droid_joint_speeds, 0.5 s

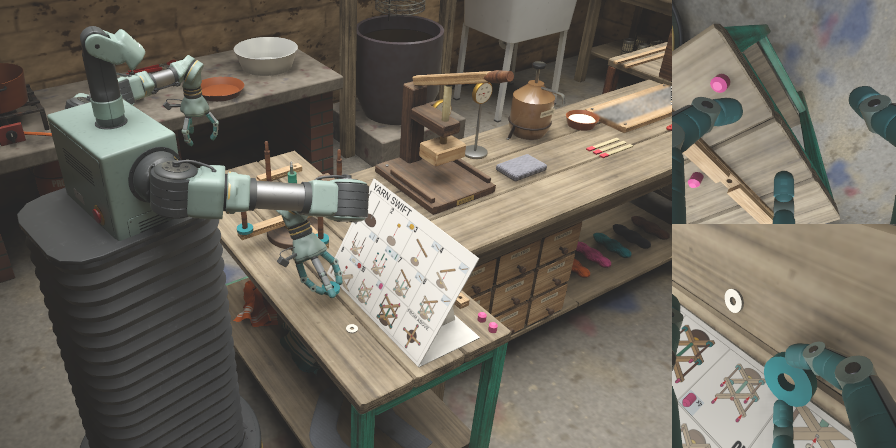R joints 80 34 -119 117 -156 118 162, 381 -282 821, 1 -54 -84, 37 79 -49, 84, tips 0 -88 145, 8 6 147, -46 26 148. L joints 65 56 -60 57 -142 109 44, 530 550 894, 0 0 -100, 14 99 0, 85, tips 0 61 147, 37 -22 147, -41 -24 147. Torso joints 402. Base. Camera -501 -1344 1959, 54 62 -56, 75 -66 -1

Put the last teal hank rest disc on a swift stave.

[0.46, -0.11, 0.30, 0.27, 0.45, -0.07, -0.71, 0.52, 0.000, 0.000, 0.000, 0.000, 0.000, 0.000, 0.000, 0.000, 0.000, 0.00, 0.00, 0.00, 0.00, 0.00, 0.00, 0.00, 0.50, 0.000, -0.014, 0.000, 0.002, 0.000, 0.000, 0.007, 0.002, 0.000, 0.000, 0.000, 0.000, 0.000]
